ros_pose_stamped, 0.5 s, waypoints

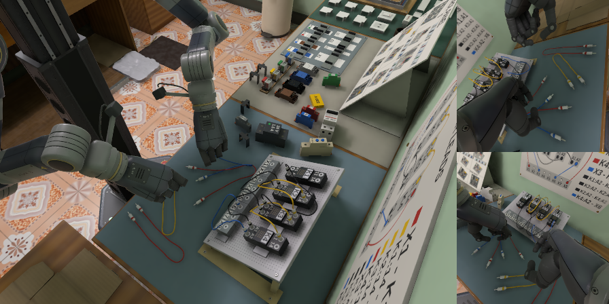R 399 -109 130, -9 35 -93, 97 26 1, 9, tips 17 30 106, 18 65 108, 6 43 74, -10 40 66, -21 39 60. L 398 25 67, 0 0 -100, -72 69 0, 6, tips 18 -32 106, 18 -63 108, 6 -43 74, -10 -40 66, -21 -39 60. Base. Camera 746 -315 734, -37 46 -80, 82 58 -5
right_pose: {position: {x: 0.3990, y: -0.1094, z: 0.1299}, orientation: {x: -0.599, y: -0.780, z: -0.114, w: 0.143}}
right_gripper: {position: 0.0095}
right_thumb: {thumb_x: 0.0172, thumb_y: 0.0297, thumb_z: 0.1064}
right_index: {index_x: 0.0178, index_y: 0.0649, index_z: 0.1078}
right_middle: {middle_x: 0.0061, middle_y: 0.0434, middle_z: 0.0740}
right_ring: {ring_x: -0.0097, ring_y: 0.0401, ring_z: 0.0660}
right_little: {little_x: -0.0213, little_y: 0.0390, little_z: 0.0596}
left_pose: {position: {x: 0.3981, y: 0.0252, z: 0.0673}, orientation: {x: 0.391, y: -0.920, z: 0.000, w: 0.000}}
left_gripper: {position: 0.0064}
left_thumb: {thumb_x: 0.0178, thumb_y: -0.0316, thumb_z: 0.1062}
left_index: {index_x: 0.0178, index_y: -0.0626, index_z: 0.1076}
left_middle: {middle_x: 0.0064, middle_y: -0.0432, middle_z: 0.0744}
left_ring: {ring_x: -0.0100, ring_y: -0.0404, ring_z: 0.0658}
left_little: {little_x: -0.0214, little_y: -0.0392, little_z: 0.0597}
base: {forward: 0.0000, left: 0.0000, turn_left: 0.000}

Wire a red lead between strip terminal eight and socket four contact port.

right_pose: {position: {x: 0.3993, y: -0.1098, z: 0.1303}, orientation: {x: -0.599, y: -0.780, z: -0.114, w: 0.143}}
right_gripper: {position: 0.0092}
right_thumb: {thumb_x: 0.0172, thumb_y: 0.0298, thumb_z: 0.1064}
right_index: {index_x: 0.0169, index_y: 0.0646, index_z: 0.1077}
right_middle: {middle_x: 0.0066, middle_y: 0.0436, middle_z: 0.0737}
right_ring: {ring_x: -0.0096, ring_y: 0.0402, ring_z: 0.0657}
right_little: {little_x: -0.0208, little_y: 0.0389, little_z: 0.0589}
left_pose: {position: {x: 0.3984, y: 0.0247, z: -0.0026}, orientation: {x: 0.391, y: -0.920, z: 0.000, w: 0.000}}
left_gripper: {position: 0.0067}
left_thumb: {thumb_x: 0.0178, thumb_y: -0.0309, thumb_z: 0.1059}
left_index: {index_x: 0.0182, index_y: -0.0625, index_z: 0.1073}
left_middle: {middle_x: 0.0062, middle_y: -0.0433, middle_z: 0.0739}
left_ring: {ring_x: -0.0101, ring_y: -0.0404, ring_z: 0.0659}
left_little: {little_x: -0.0211, little_y: -0.0392, little_z: 0.0597}
base: {forward: -0.0001, left: 0.0000, turn_left: 0.000}
